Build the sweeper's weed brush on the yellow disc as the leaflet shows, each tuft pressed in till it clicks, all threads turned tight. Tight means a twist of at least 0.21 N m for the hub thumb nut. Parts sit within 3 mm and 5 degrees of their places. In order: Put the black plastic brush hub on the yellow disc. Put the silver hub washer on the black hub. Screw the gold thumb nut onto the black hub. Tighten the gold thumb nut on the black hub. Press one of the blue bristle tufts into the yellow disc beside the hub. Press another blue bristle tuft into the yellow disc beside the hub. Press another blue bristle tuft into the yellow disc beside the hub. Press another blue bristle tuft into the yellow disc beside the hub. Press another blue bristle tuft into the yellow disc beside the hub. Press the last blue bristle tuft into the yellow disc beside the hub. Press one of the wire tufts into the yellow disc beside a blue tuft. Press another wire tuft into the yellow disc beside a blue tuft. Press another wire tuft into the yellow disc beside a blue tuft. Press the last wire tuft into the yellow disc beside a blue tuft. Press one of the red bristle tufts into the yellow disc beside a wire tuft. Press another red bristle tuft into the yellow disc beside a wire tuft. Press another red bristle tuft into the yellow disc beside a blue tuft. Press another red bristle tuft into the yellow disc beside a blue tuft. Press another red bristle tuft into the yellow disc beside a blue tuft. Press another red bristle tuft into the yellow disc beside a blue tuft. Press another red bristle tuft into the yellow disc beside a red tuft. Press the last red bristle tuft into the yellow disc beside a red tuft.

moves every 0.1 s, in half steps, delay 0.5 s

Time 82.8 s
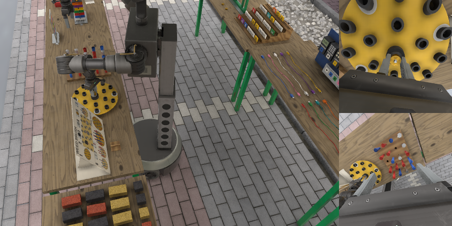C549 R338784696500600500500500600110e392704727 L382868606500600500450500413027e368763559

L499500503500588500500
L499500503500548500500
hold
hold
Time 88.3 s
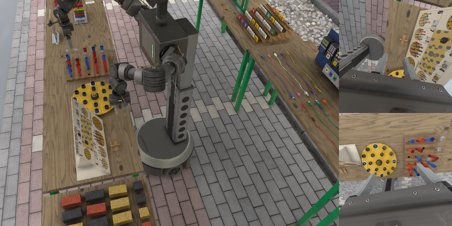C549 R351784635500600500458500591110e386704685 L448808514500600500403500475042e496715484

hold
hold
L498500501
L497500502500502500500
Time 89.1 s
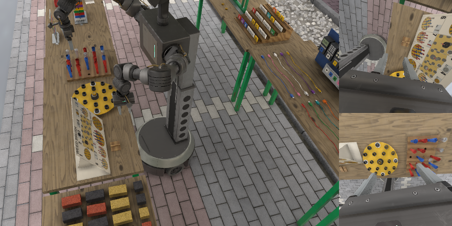C549 R351784634500600500457500590110e386704686 L449808514500600500403500474042e496714484

R461502550500460500460
R451550561500460500460
R447584566500458500460
R449592562500458500463
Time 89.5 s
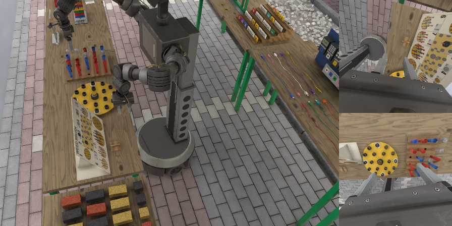C549 R351785635500600500456500590110e386704686 L449808514500600500403500475042e496714484

R453594557500460500500e468568532
R459596551501460502500e465580531
R465600545501458502500e467586530
R467606542501458502500e473584524
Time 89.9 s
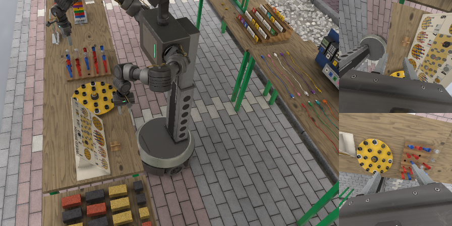C549 R343788645500600500434500575072e384707691 L449808514500600500403500475042e496714484

R471610537500458500500e476586517
R475612532500460500500e480586513
R481614523498458501500e483586511
R488612515498458501500e486584504
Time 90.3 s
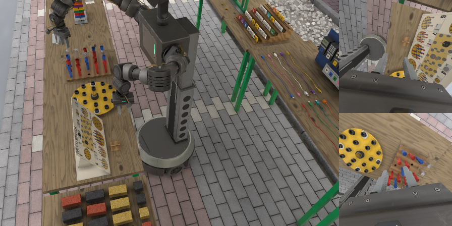C549 R334807656500600500416500554042e378722696 L449808514500600500403500475042e496714484

R494598509500458500500e489576502
R496578505501462502500e493556493
R498550501501476502500e496538498
R500526500498490501500e500520500
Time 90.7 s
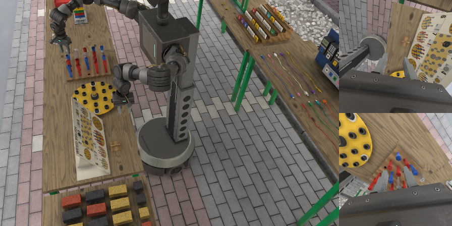C549 R329828663500600500404500528042e373739699 L449808514500600500403500475042e496715484

R502510499e502508499
hold
R500502500
hold
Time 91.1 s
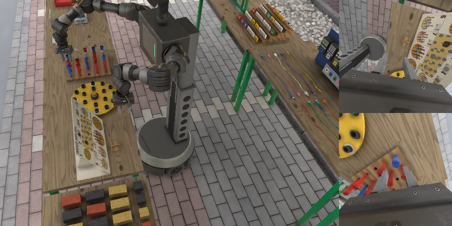C549 R327847664500600500400500501042e372751698 L449808514500600500403500475042e496714484

hold
hold
R500504496
R497512492
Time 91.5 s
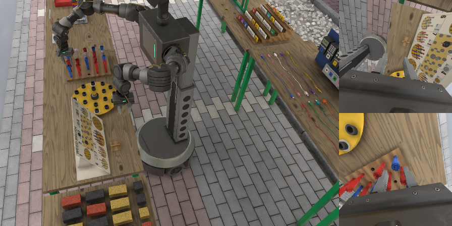C549 R328849664500600500400500499042e372752698 L449808514500600500403500475042e497715484

R499532494
R499552498
R500566500
R498564501
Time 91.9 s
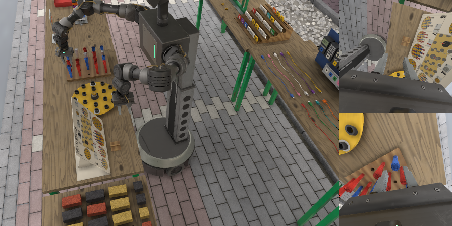C549 R327849664500600500400500499042e372752698 L449808514500600500403500475042e497715484

R500548500
R500530500
R500512500501500502500
hold
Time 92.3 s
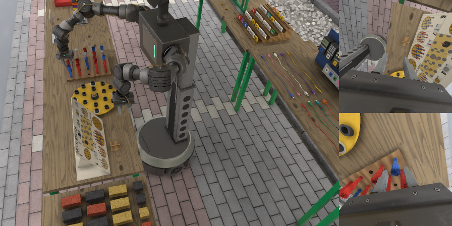C549 R327858663500600500400500499042e371758695 L449808514500600500403500475042e497715484

hold
R500500500500500500471
hold
hold
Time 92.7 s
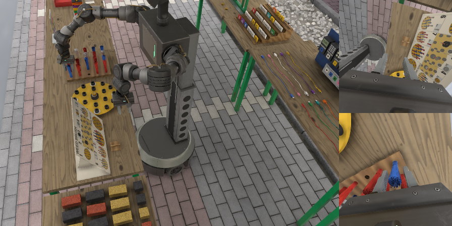C549 R327865663500600500400500499042e371763693 L449808514500600500403500475042e497715484

hold
hold
hold
R504460495
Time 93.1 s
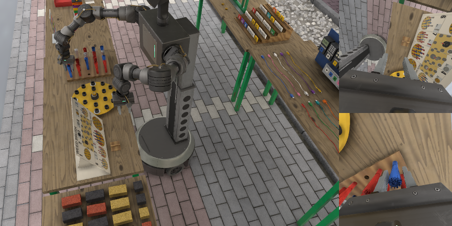C549 R327866663500600500400500499027e371763693 L449808514500600500403500475042e497715484

R510422486
R529406463
R552422440e501442497
R569444417
R574462407
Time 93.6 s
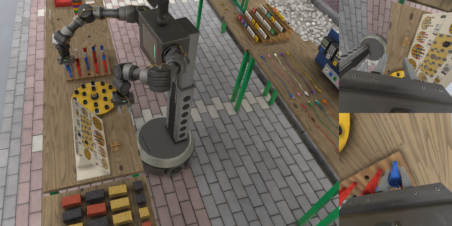C549 R327864663500600500400500499026e371762693 L449808514500600500403500475042e497715484

R576478406
R575482404
R578486405
R580486406e501490433
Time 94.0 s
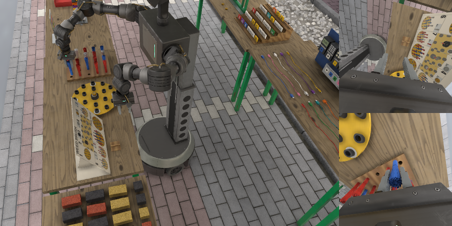C549 R335848653499600500400499499026e371751694 L449808514500600500403500475042e496714484

R579486404
R578486405
R578486402
R578486405e515486411
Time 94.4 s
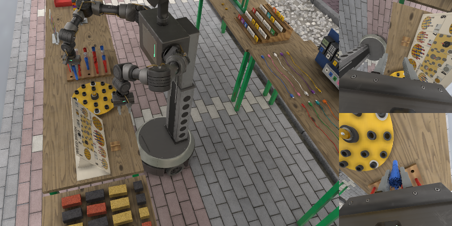C549 R350844634499600500400499499026e371750685 L449808514500600500403500475042e496714484

R578486405e522474406
R576488406e529480402
R579502407e531500406
R572512411
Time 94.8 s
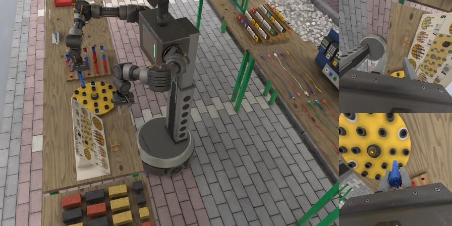C549 R366841615499600500400499499026e372748670 L449808514500600500403500475042e497715484

R551536438
R525554468
R507548493
R501530502
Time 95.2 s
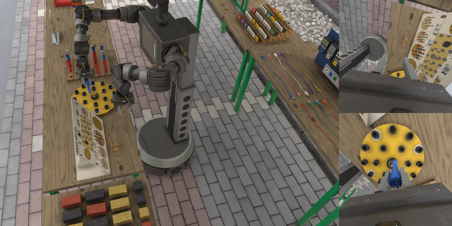C549 R380839596500600501400500499026e377745651 L449808514500600500403500475042e496715484

R498510501
R500504500
hold
hold
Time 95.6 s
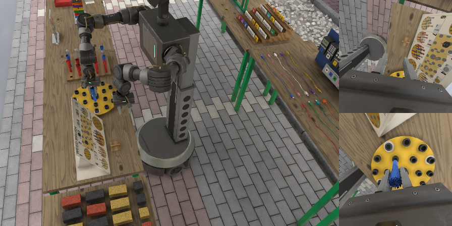C549 R388848587500600501400500499026e380752641 L449808514500600500403500475042e496714484

hold
hold
hold
R498504501
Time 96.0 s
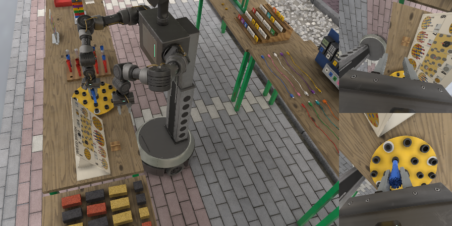C549 R387849587500600500400500499026e380754641 L449808514500600500403500475042e496714484

R496510500
R496518500
R498520501
R501522502
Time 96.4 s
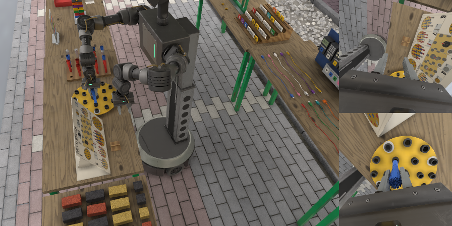C549 R387849587500600500400500499026e380754641 L449808514500600500403500475042e496714484

R501520502
hold
R500504500
hold
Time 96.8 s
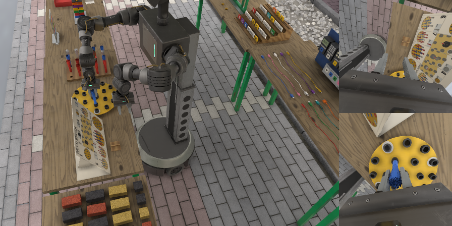C549 R387852587500600500400500499026e380756641 L449808514500600500403500475042e496714484

hold
R500512500
R500524500
R500530500
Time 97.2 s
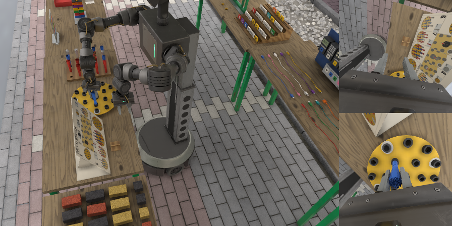C549 R387855587500600500400500499026e380758641 L449808514500600500403500475042e496714484

R501534502
R498536501
R498536501
R498524501
R498512501e502500492
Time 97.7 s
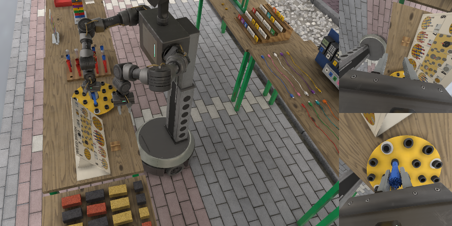C549 R387857587499600500400499499026e380759640 L449808515500600500403500475042e496714484

R498504501
R498496501
hold
hold
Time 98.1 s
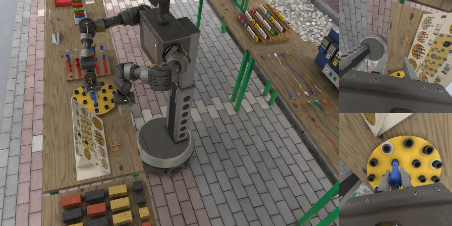C549 R387857587499600499400499499026e380759641 L450808515500600500403500475042e496715484

hold
hold
hold
R497494499502500499516
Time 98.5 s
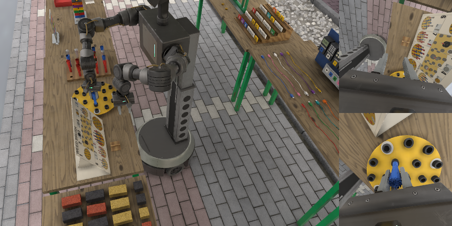C549 R387857587499600500400499499026e380758640 L449808514500600500403500475042e496714484

hold
R500496500
hold
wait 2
R500462500
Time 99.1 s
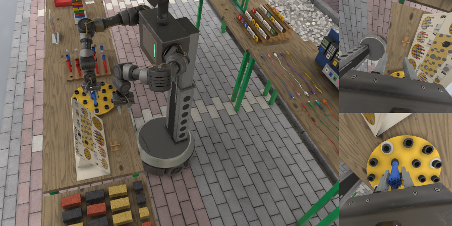C549 R387856587499600500400499499042e381758640 L449808514500600500403500475042e496714484

R500424500
R498394504
R498394515e498410523
R485416547e490412549
R474448580e479438576
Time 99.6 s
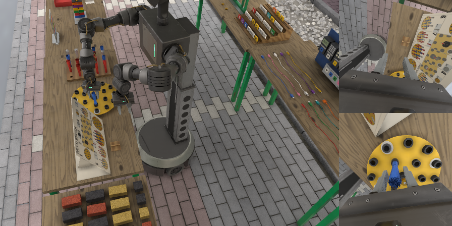C549 R387854587500600501400500499042e380757640 L449808514500600500403500475042e496714484

R465480604e469472599
R461498611e469490606
R462510613e474502606
R462510610e479504607
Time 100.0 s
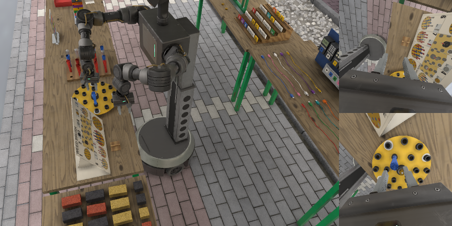C549 R386835590499600500400499499042e379740646 L449808514500600500403500475042e496714484

R464510609e486502607
R464510609e492504609
R464510612
R464510612
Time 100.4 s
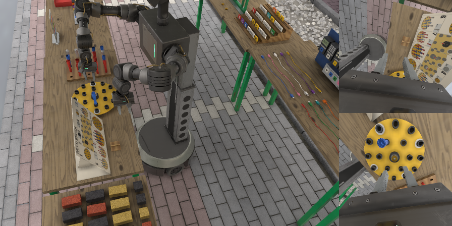C549 R380832609500600500400500499042e375737660 L449808514500600500403500475042e497715484

R464510612
R464510609
R464510609
R464508609
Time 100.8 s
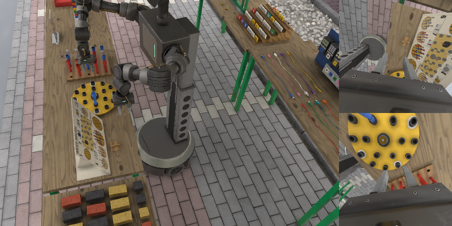C549 R372835633500600500400500499042e372738687 L449808514500600500403500475042e496714484

R462508610
R462510610
R463520608e532514574
R467532598500500500500e529516562
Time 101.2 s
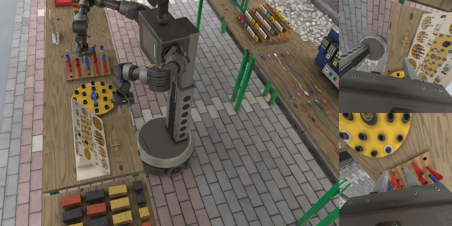C549 R365837655500600500400500499042e375741708 L449808514500600500403500475042e496714484

R476544571
R488548541
R495540515
R497524502
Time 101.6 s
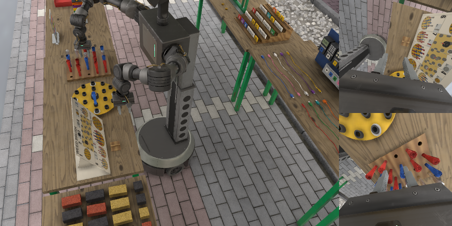C549 R359838674500600500400500499042e380743722 L449808514500600500403500475042e496714484

R499512498
hold
hold
hold
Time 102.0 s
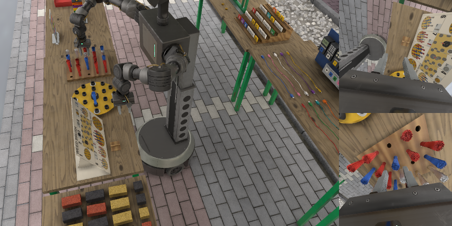C549 R355847687500600500400500499042e384747731 L449808514500600500403500475042e497715484

R500500500
hold
hold
R503528501e499532503
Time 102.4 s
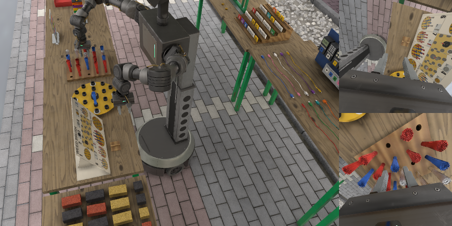C549 R355849687500600500400500499042e383749731 L449808514500600500403500475042e496715484

R503558501e496552498
R502576503e492554491
R498566501e491536485
R500548500
R501528497
R500512500
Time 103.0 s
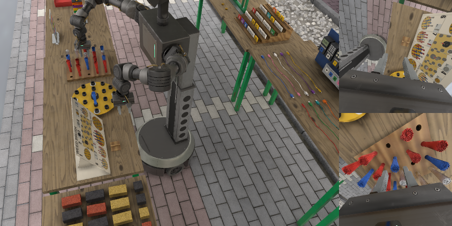C549 R355852687500600500400500499042e383754731 L449808514500600500403500475042e496714484

hold
hold
R500500500500500500471
hold
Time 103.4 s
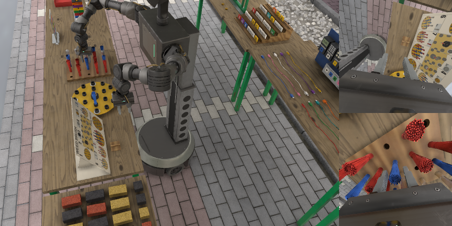C549 R355864687500600500400500499042e382759728 L449808514500600500403500475042e496715484

R502500499
hold
hold
hold
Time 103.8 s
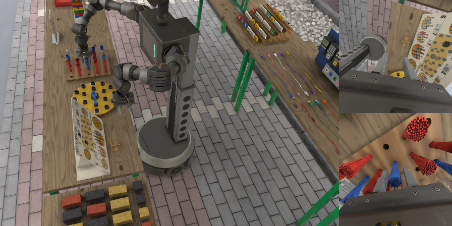C549 R355865687500600500400500499042e382760728 L449808514500600500403500475042e496715484

R502460496
R508422486
R523408457
R541422430
